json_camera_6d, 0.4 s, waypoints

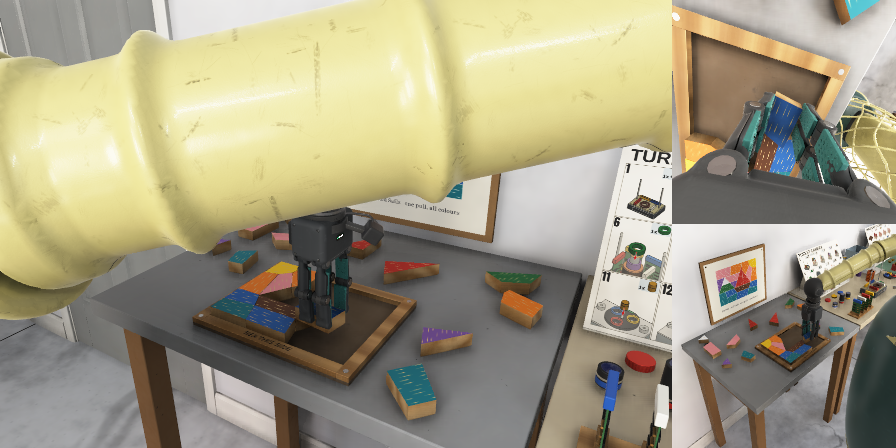R -17 120 741, 1 93 38, -52 32 -79, 35. Base. Camera 455, -1 -93 -38
{"arm": {"position": [-0.017, 0.120, 0.741], "rotation": [0.851, 0.192, -0.489, -0.525, 0.325, -0.787], "gripper": 0.035}, "base": [0.000, 0.000, 0.000]}

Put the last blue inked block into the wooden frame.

{"arm": {"position": [-0.018, 0.126, 0.744], "rotation": [0.851, 0.192, -0.489, -0.525, 0.324, -0.787], "gripper": 0.030}, "base": [0.000, 0.000, 0.000]}
